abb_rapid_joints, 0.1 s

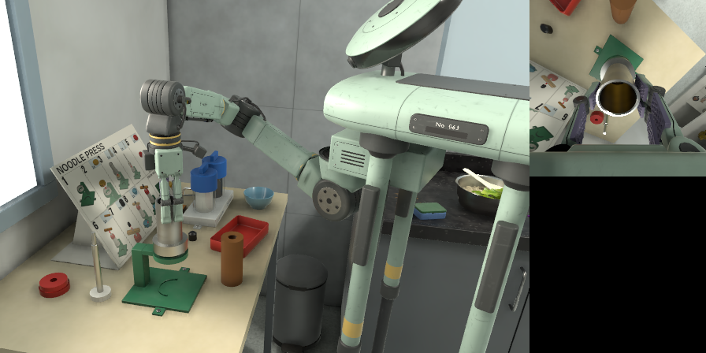R joints 8 110 -66 107 -63 105 -131, 492 323 219, 0 0 -100, -84 54 0, 55. Torso joints 619. Base. Camera -143 907 644, 51 -77 -37, -82 -56 4
MoveAbsJ [8.1,109.9,-66.2,106.5,-62.9,105.4,-131.1], vmax, fine, tool0;
g_MoveTo 54.6;
Set_torso [618.8];
Set_base [0.0,0.0,0.0];

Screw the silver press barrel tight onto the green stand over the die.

MoveAbsJ [10.4,114.6,-69.3,106.8,-59.8,100.6,-102.8], vmax, fine, tool0;
g_MoveTo 44.8;
